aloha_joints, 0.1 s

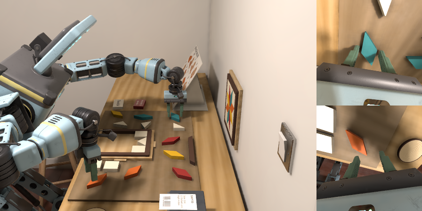R joints 138 80 -95 134 99 -95 26, 368 -343 899, 1 0 -100, 47 -88 0, 52. L joints 131 19 -112 43 -70 83 -68, 695 248 854, 0 0 -100, -100 -1 0, 52. Torso joints 320. Base. Camera 594 -1408 1600, 1 92 -39, 100 -1 -1
[2.291, 0.325, -1.961, 0.744, -1.221, 1.452, -1.193, 0.47, 2.411, 1.390, -1.660, 2.332, 1.723, -1.659, 0.452, 0.48, 0.320, 0.000, 0.000, 0.000]

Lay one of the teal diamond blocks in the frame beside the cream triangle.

[2.291, 0.325, -1.961, 0.745, -1.221, 1.452, -1.192, 0.29, 2.411, 1.390, -1.660, 2.333, 1.723, -1.659, 0.452, 0.48, 0.320, 0.000, 0.000, 0.000]
